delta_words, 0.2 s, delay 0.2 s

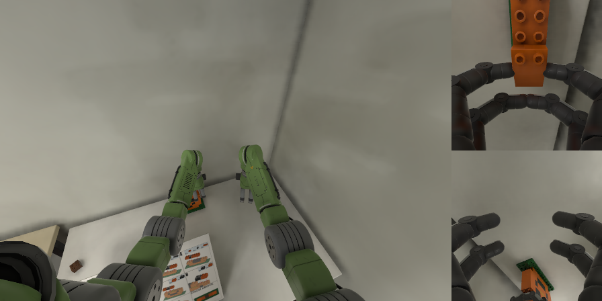R 97 720 468, 1 100 1, -12 1 -99, 54, tips 18 -35 135, 18 35 135, -18 35 135, -18 -35 136. L -139 781 502, 0 100 0, -34 0 94, 25, tips 19 23 131, 18 -19 132, -18 -5 127, -18 6 127. Base. Camera 1626, 0 69 72, 100 0 0

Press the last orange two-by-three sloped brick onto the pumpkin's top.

R right 0 close 1t501500499i500500500m500501500r500500500 L left 1 down 17 near 2 tipaway 0 close 15t500488494i503521489m500507496r500491495 B500500500
